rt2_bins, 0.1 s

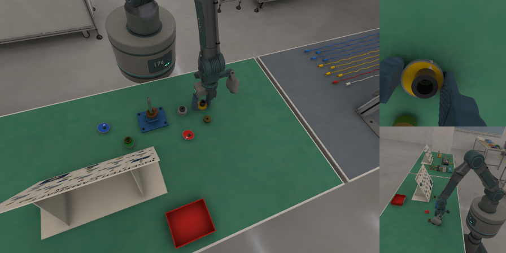R 504 23 15, 2 10 -100, 30 95 10, 50. Base. Camera 828 -401 746, -33 34 -88, 62 78 7

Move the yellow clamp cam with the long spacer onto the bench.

0 128 128 128 128 128 128 84 128 128 128
